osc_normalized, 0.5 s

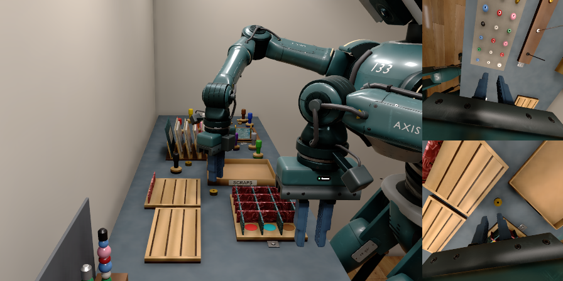R 457 -52 69, 0 0 -100, -58 -81 0, 20. L 331 363 152, 1 0 -100, 100 1 1, 20. Base. Camera 495 853 466, -2 -95 -32, -100 2 2

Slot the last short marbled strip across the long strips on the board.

[0.388, -0.042, -0.019, -0.003, 0.001, -0.550, 0.63, 0.000, 0.000, 0.000, 0.000, 0.000, 0.000, 0.63, 0.000, 0.000, 0.000]
